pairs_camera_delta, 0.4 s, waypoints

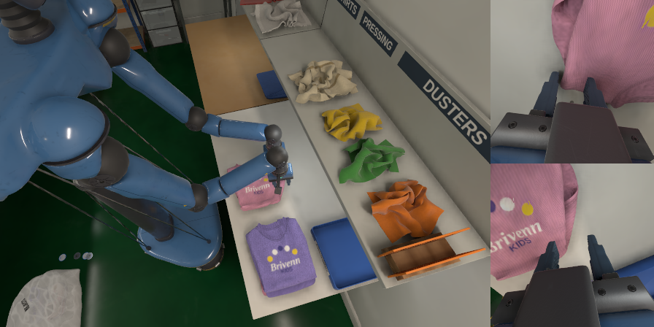R 154 81 998, 20 46 86, 98 -16 -14, 46. L 147 -13 1146, 16 48 86, -98 14 10, 40. Base. Camera 1002, -3 -51 -86

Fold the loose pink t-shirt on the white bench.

R: position x=+0 y=+0 z=+0 | L: position x=+0 y=+0 z=+2 rotation rx=+0.1 ry=+0.3 rz=-0.2 grip=-13 | base forward=+0 left=+0 turn_left=+0.0
